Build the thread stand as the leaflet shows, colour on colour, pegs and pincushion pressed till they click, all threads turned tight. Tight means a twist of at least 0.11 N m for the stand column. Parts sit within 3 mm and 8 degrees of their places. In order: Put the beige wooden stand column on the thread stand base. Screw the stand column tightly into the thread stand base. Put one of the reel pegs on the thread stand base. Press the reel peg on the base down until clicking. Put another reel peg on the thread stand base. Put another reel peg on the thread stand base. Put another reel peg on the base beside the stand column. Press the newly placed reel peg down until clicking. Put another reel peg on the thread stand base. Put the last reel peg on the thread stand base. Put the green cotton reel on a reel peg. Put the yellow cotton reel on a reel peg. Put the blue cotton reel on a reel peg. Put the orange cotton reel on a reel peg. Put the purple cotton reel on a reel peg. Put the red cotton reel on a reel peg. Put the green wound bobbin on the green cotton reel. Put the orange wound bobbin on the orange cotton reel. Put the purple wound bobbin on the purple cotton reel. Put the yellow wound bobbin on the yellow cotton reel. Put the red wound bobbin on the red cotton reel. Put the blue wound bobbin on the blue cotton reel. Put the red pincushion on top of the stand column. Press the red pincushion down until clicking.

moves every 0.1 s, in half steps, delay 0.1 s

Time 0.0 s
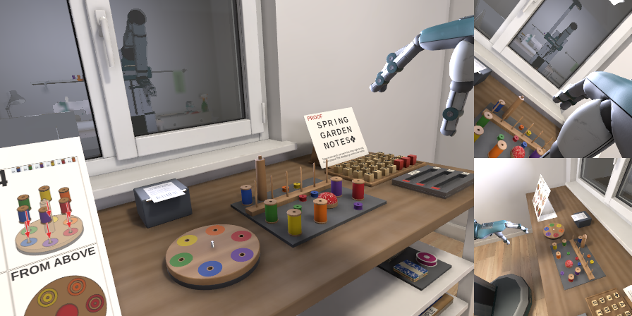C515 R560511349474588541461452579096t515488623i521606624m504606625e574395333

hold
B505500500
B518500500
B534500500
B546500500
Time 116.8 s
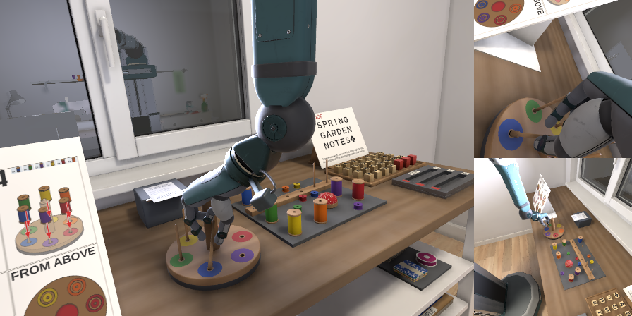C515 R483560356495597523405488529006t515532625i516562625m506544574e525424332

hold
R502498504500500498500
hold
hold
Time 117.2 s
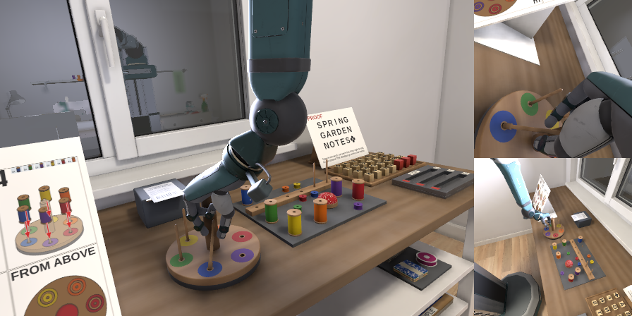C515 R484560359499597522405492529006t515532625i516562625m506544574e526423334

R500500500t500506500i500495500
hold
Ri501495500
Rt500502499
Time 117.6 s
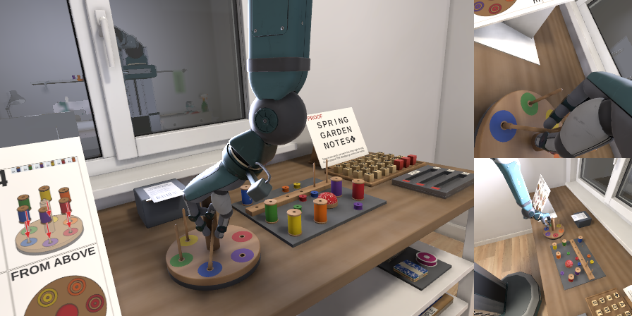C515 R484560359499597522405492529000t515536625i516558626m506544574e526423334

Rt500502499m500500499
Ri500498499
hold
Rm500500499
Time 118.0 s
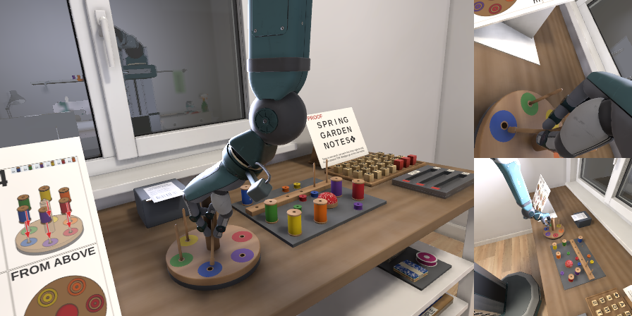C515 R484560359499597522405492529000t515538624i516556625m506544573e526423334

hold
hold
R500490496502498502500
R498480492m500500499
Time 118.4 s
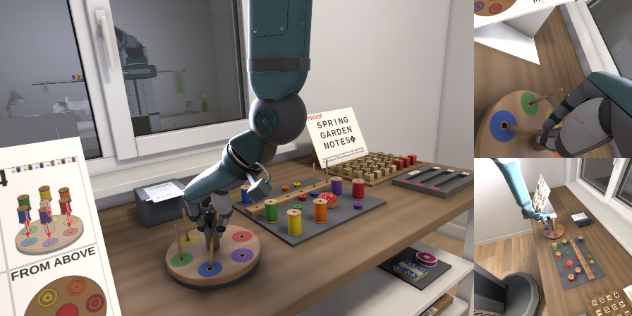C515 R484560359499597522405492529000t515538624i516556625m506544573e526423334

R499484488504496504500
R497492486506496508500
R497500484506496508500
R497500482506496508500i500500501
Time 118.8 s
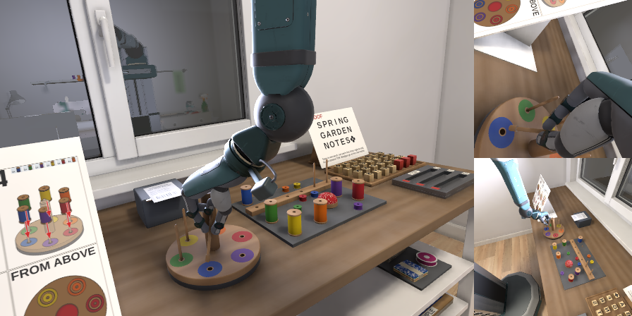C515 R483557356494597526404487526000t515538624i516556625m506544572e526421333

R499500482506496508500
R499500482506494508500i500499500
R497502484506494506500i500498499
R497500486506496506500
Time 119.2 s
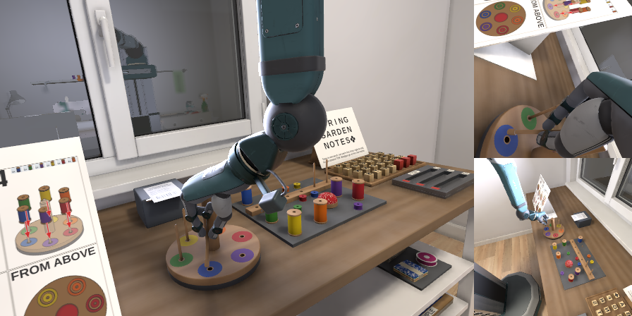C515 R482557353488595529404481522000t515538624i516556626m506544572e525423331

R498500492t500502500
R500500496
hold
hold
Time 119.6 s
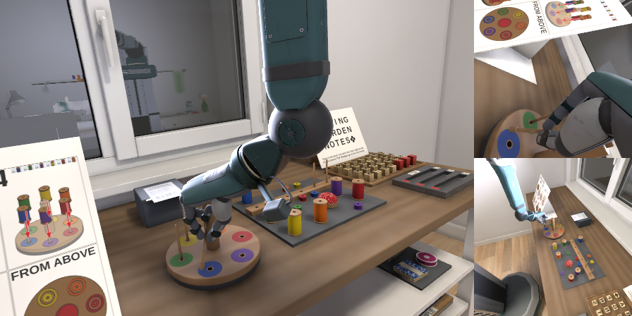C515 R482557351485594531405478521000t515538624i516556625m506544572e524425330

hold
R500500500504496498500
R500500500508492496500
R500500498510490497500
R500500498510490497500
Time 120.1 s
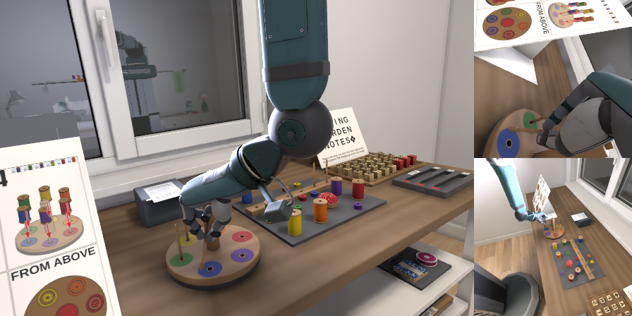C515 R482557351486593533404479517000t515538624i516556625m506544572e524425329

R502502498510490495500
R502502498510490495500
R500502498512490495500
R500502498512490495500
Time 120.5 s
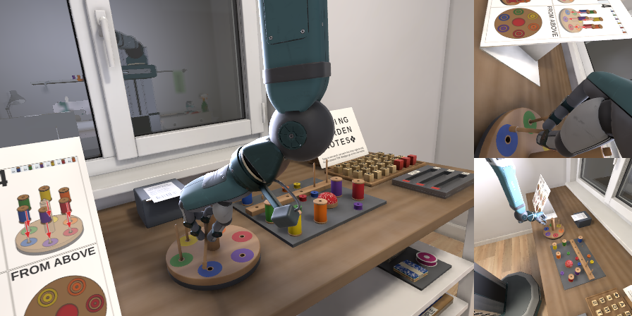C515 R482557351486591539402481509000t515538624i516556625m506544572e524425329

R500500498510490495500
R500500498510490495500
R502500498510490495500
R502502498512490495500
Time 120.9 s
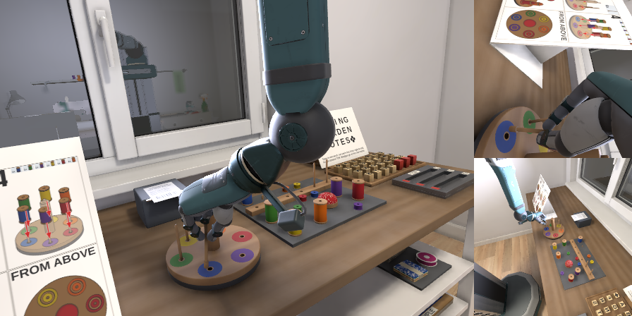C515 R482557351486588545401484500000t515538624i516556625m506544572e523425328

R500502500512490495500
R500502500510490495500
R500500498510490497500
R502500498508492496500
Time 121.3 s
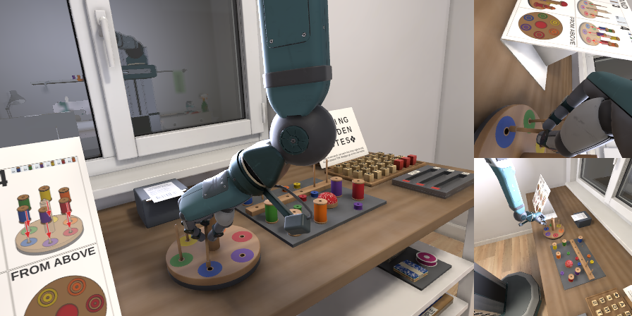C515 R482557351486585551401489491000t515538624i516556625m506544572e523426328

hold
hold
R500500500500500500500
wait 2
R500502502
R502506502
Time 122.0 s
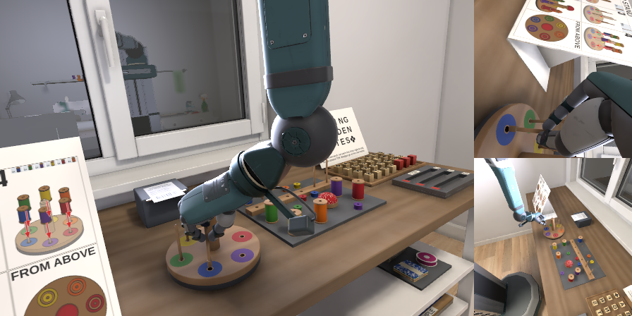C515 R482557351485583554401491487000t515538624i516556625m506544572e523426327

R502508502
R500508500
R500506500
R500504500
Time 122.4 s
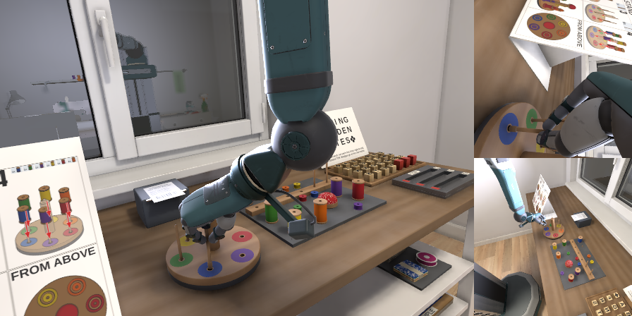C515 R482559351485583554401491487000t515538624i516556625m506544572e523428328

hold
R500502500
hold
hold
hold
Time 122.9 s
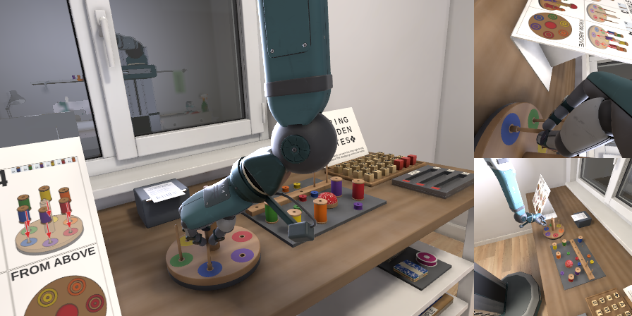C515 R482560351485583554401491487000t515538624i516556625m506544572e523428328

Rt500503499i500498499
R498500500m500500499
R496500498500498500500m500500498
hold
hold
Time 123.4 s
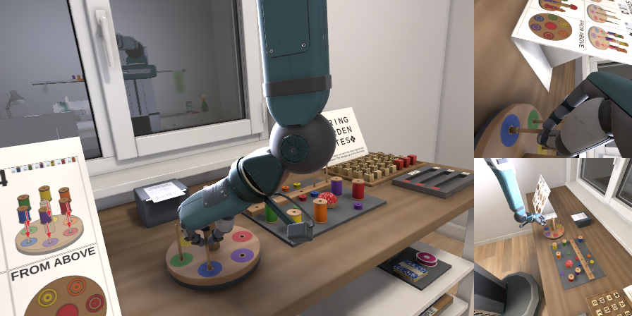C515 R482560351485583554401491487000t515539624i516556625m506544571e523428327

hold
R500502500
hold
R500504500
hold
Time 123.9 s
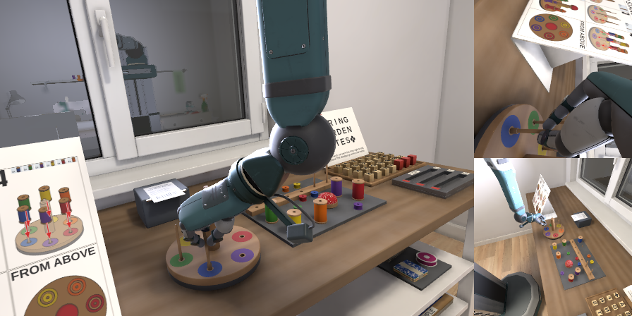C515 R482560351485583554401491487000t515539624i516556625m506544570e523429327

hold
hold
R500502500
hold
hold
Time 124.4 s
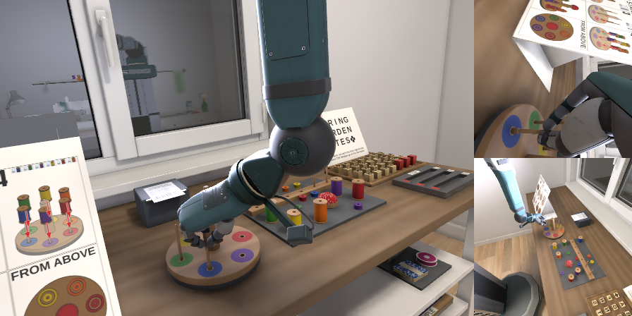C515 R482560351485583554401491487000t514539624i516556625m506544570e523429327

hold
Rt501501500i500499500
Rt500499500i500499500
Rt500498500i500502500
Rt500496500i500504500
Rt500493500i499507500m500500501
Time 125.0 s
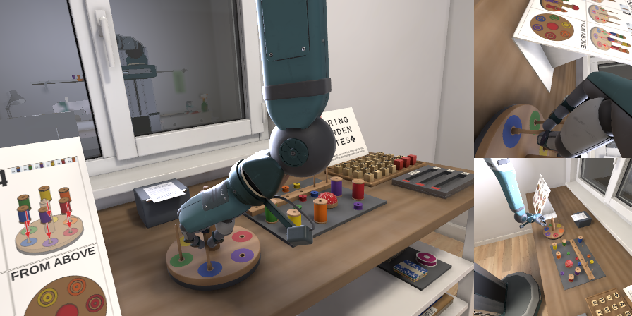C515 R482560351485583554401491487000t514538624i516557625m506544570e523429327

Ri499505500m500500502
Rm500500502
Rt501498500m500500502
Ri500501500m500500502
hold
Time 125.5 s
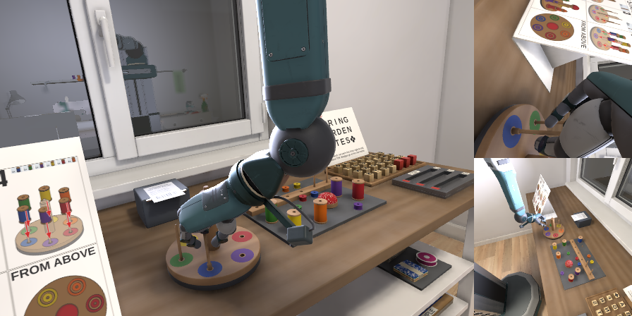C515 R482560351485583554401491487007t515531624i515563625m506544573e523429327

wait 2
R500486502
R500476502498502502500
R498478504494506504500
R500490504492508504500
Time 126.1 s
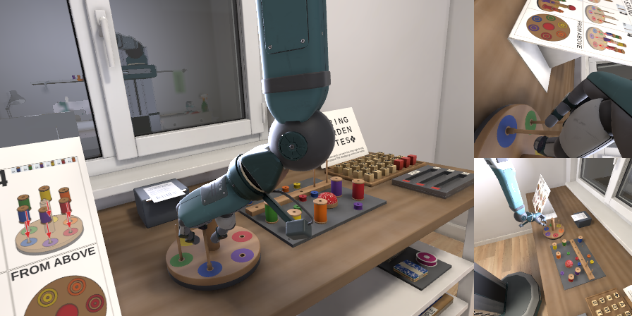C515 R482558351485583554401490487008t515531624i515563625m506544574e523427327

R500496504490508503500
R500498504490510503500
R500498504490510503500
R500498502490510503500
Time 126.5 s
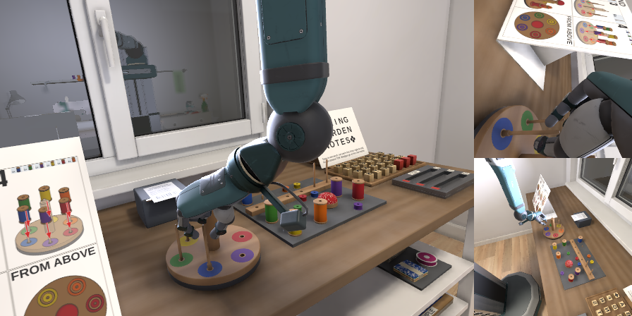C515 R481557352486586549401487494008t515531624i515563625m506544574e523425328

R498498502490508503500
R498498504490508503500
R500498504490510503500
R500500504490510505500
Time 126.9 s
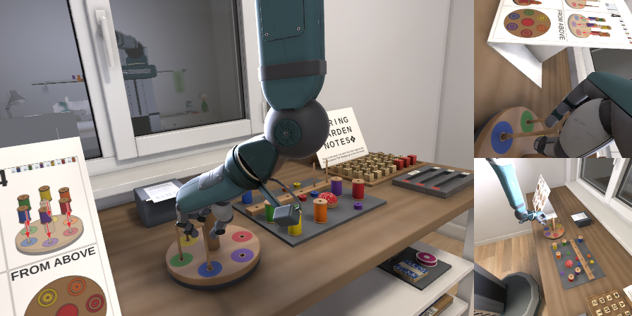C515 R481556352487589543401485502008t515531624i515563625m506544574e523424329

R500500502492510506500
R500500502492508504500
R500500502490510503500
R500498504490510503500
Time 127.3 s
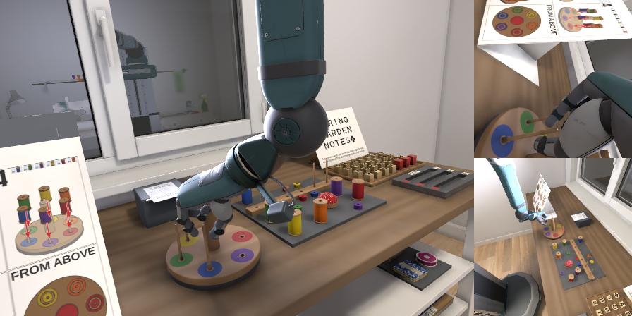C515 R481556352487592538402482510008t515531624i515563625m506544574e524424329

R500498504492508504500
R500500504494508504500
hold
R500500500498502500500
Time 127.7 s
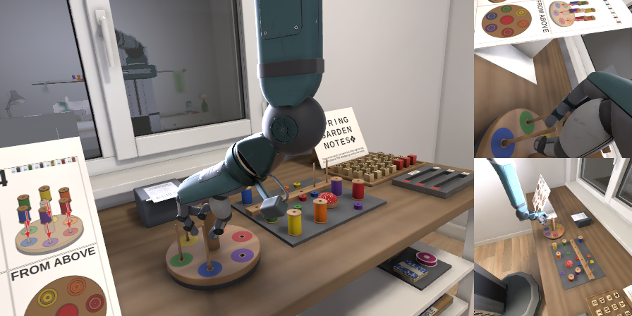C515 R481556353487593533404480517008t515531624i515563625m506544574e524424330

hold
hold
R502506500t500496500i500503500
R502514498
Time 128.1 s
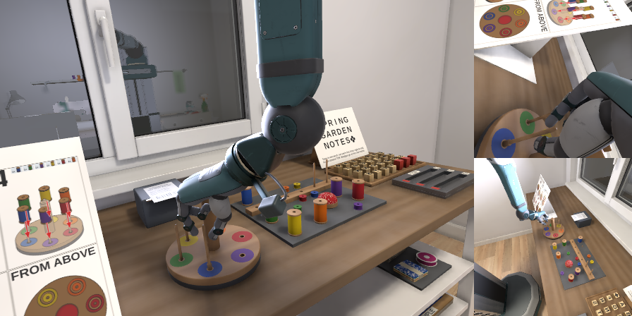C515 R481556353487594532404480518008t515531624i515563625m506544574e524424330

R502518498
R502518498
R502518498
R504518496m500499501
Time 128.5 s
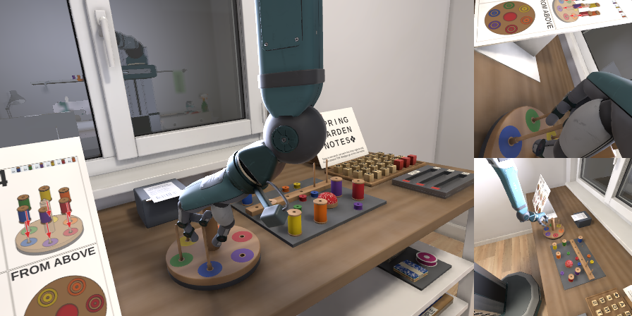C515 R481560353487594532404480518013t515527624i516566625m506544573e524427330

R504520494500500500500
R504524492
R504528494
R502528498m499500504
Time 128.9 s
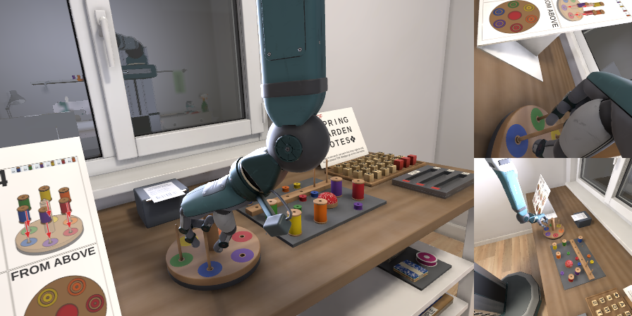C515 R482562352486594532404480518012t515527624i516566625m507543572e524430330

R504526498m499500505
Rm499499507
Rm500499508
hold
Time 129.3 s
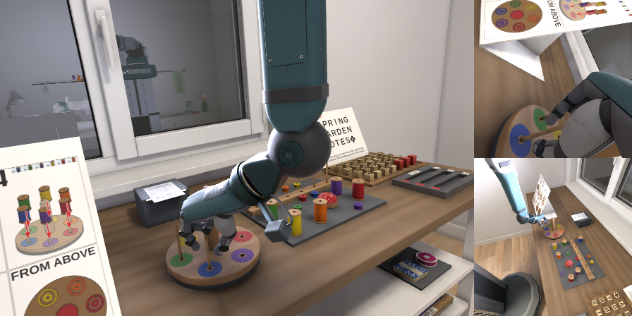C515 R481563352486593532404479518012t515527624i516566625m506543569e524431330

R504522498t500504500i500496500m500500507
R504512498m500500506
R504498500t500499500i499500500m500500505
R504480500t500502500i500498500m500500503
R506460502i500497500m500501499
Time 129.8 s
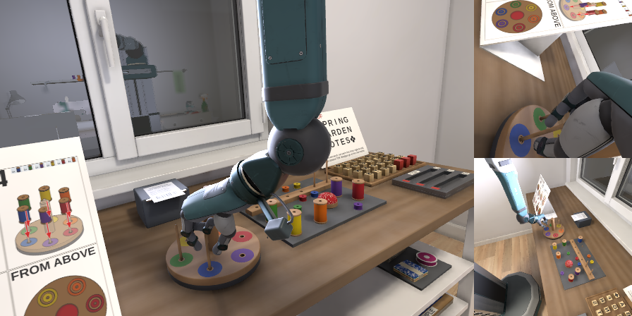C515 R482562351487594532404480518008t515530624i516563625m506543572e524430330

R523440517500506500500i500497499m500500497
R544434537500512502500t500503500i500497499m500500497
R562452560500518502500t500500501i500501500m500500502
R571474579500524500500
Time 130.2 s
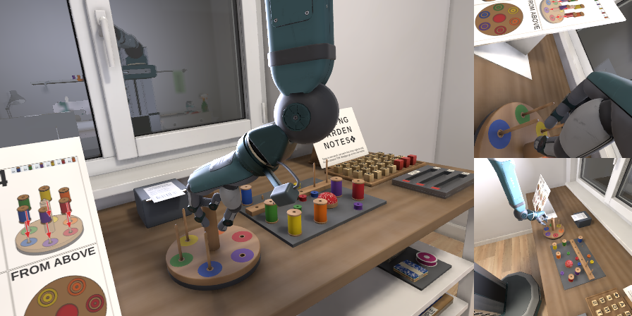C515 R487552355488594533405480522005t515532624i516560625m506543571e526419332

R575492589500526500500t500499500
R572498593502526500500m500500502
R574502593502526500500
R572502595502526500500
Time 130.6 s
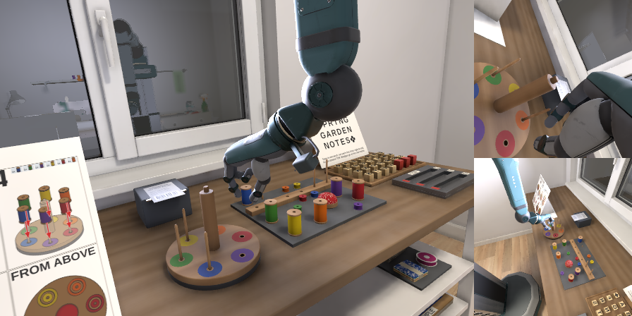C515 R501548372493594534410479539006t515532624i516562625m506543573e535416344

R572504595502526500500
R570506594502526500500
R570508592500524500500
R570508594500524500500
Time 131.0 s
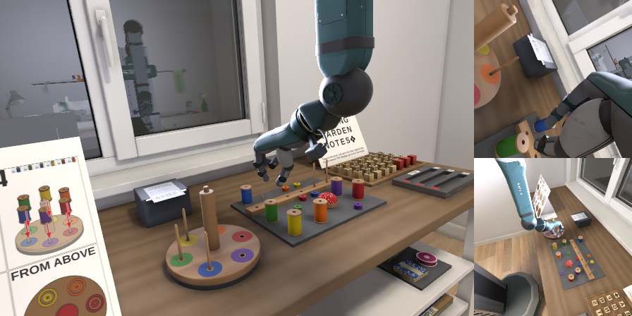C515 R516549391499593536419478554006t515531624i516562625m506543574e546417355

R570508594502524500500
R570508594502522500500
R570508594502522500500
R570508592502520500500
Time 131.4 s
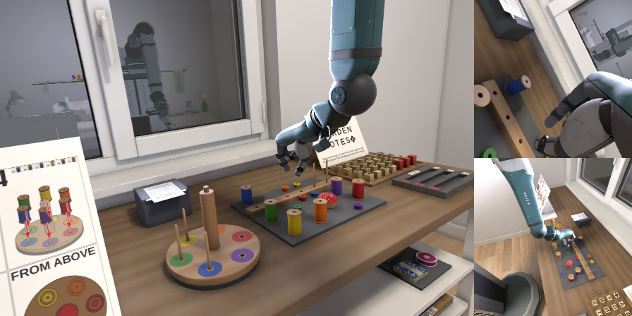C515 R530551411504593536429478567006t515531624i516562625m506543574e557420363

R569506590502520500500
R561506584502518500500
R548506563500512500500
R533506542500508500500
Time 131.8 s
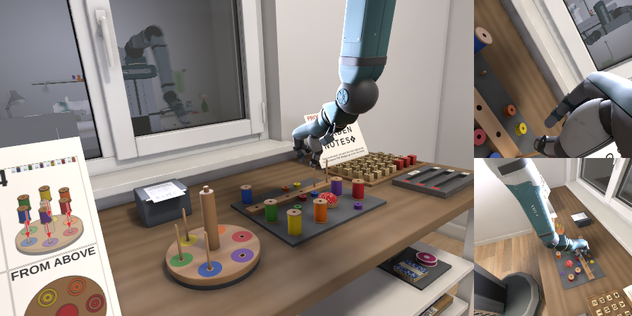C515 R544553429509593535440477576006t515531624i516562625m506543574e568424369

R519504521
hold
hold
hold
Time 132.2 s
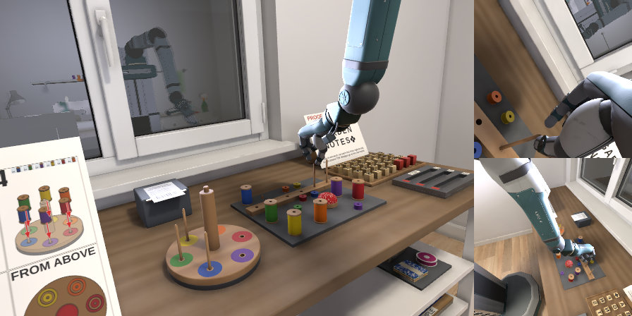C515 R548553435511593535443477579006t515531624i516562625m506543574e571426370

R502518502500500500500
R502536502
R502544500
R500536498
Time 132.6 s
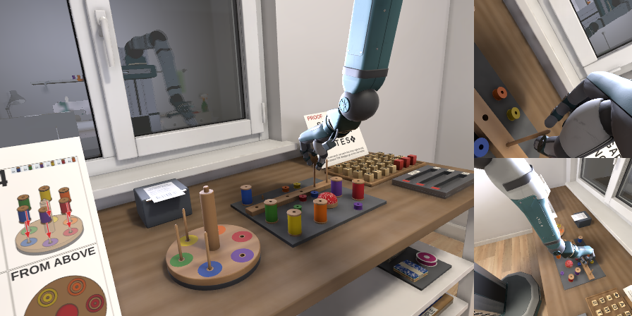C515 R548558435511593535443477579006t515531624i516562625m506543574e571430370

R500522498
hold
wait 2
R500500500t500505500i500496500
hold
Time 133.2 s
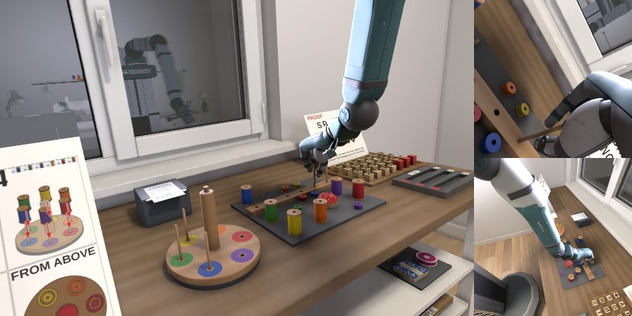C515 R548562435511593535443477579006t515531624i516562625m506543574e571435370

Ri500496500
Rt500501500i500499500
Rt500501500i500499500m500500499
hold
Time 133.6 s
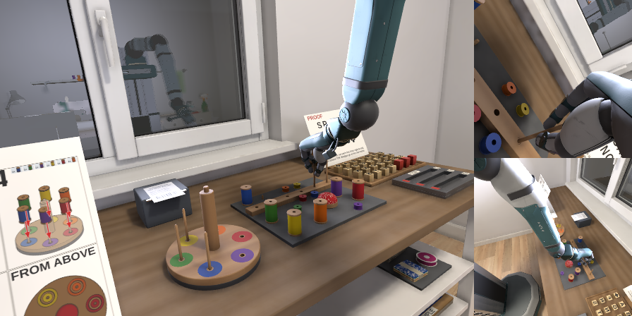C515 R548562435511593535443477579000t515536624i516558625m506543574e571435370

Ri500499500
Rt500501500
hold
Rt500501500i500499500
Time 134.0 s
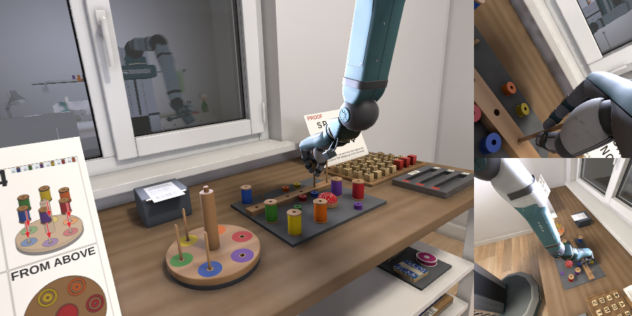C515 R548562435511593535443477579000t515537624i516557625m506543574e571435370

hold
Ri500501500m500500501
Rt500502500i500499500m500501500
Rm500500499
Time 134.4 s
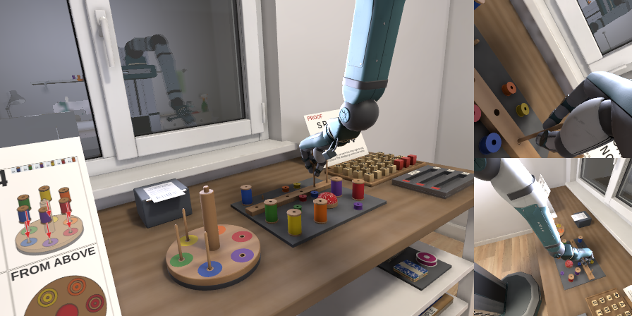C515 R548562435511593535443477579000t515537624i516557625m506543574e571435370

hold
Ri500498499
Rt500502499m500500499
hold
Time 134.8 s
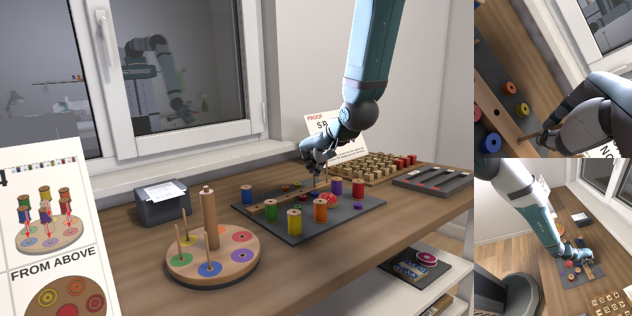C515 R548562435511593535443477579000t515538625i516556625m506543573e571435370

hold
R500496498
R500492496i500498500
R500484498
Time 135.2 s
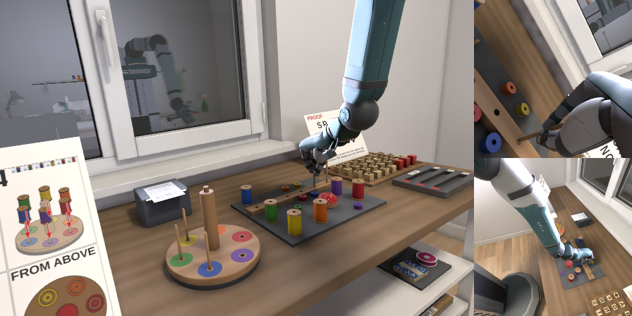C515 R548562435511593535443477579000t515538624i516556625m506544572e571435370

R500474500
R500468500
R498466496
R487476477500496500500
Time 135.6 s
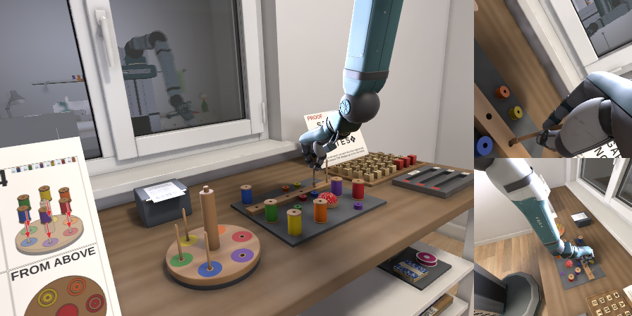C515 R548557435511593535443477579000t515538624i516556626m506544572e571430370

R471488454500492500500
R456496431498488500500
R447500415498484500500
R440500406498482500500
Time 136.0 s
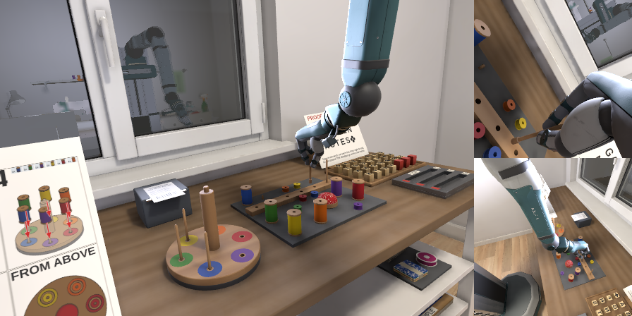C515 R543554426509593535439477576000t515538624i516556626m506544572e567424368

R440502406498480500500
R438502404496480498500
R438504404496478498500
R436502404498478500500
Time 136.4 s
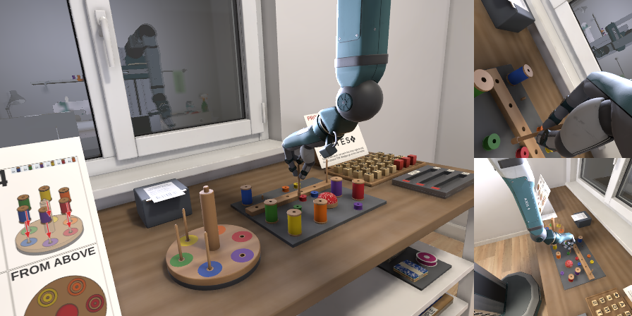C515 R531554406505594535428479567000t515538624i516556626m506544572e556422363

R436502406498478500500
R434502406498476500500
R432504406498474500500
R432504408498474498500
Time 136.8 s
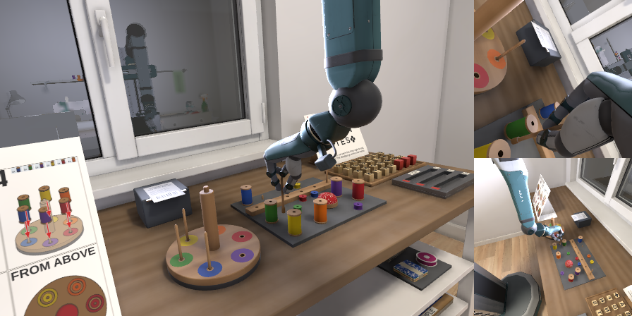C515 R518554387500594534418480554000t515538624i516556626m506544572e545421355

R431504410498474498500
R431504416496476500500
R435504424496478500500
R445504443498482500500
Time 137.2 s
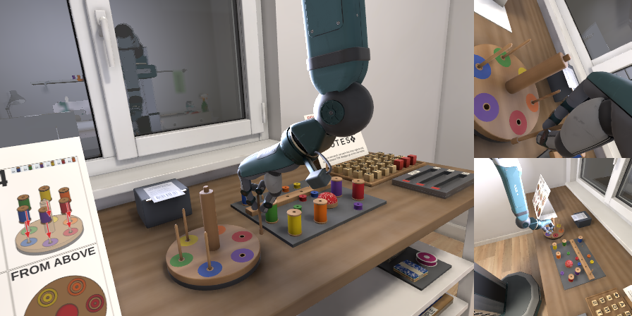C515 R504555369495595532410482539000t515538624i516556626m506544572e534421344

R460504462498488500500
R479502479498494500500
R493500492
hold
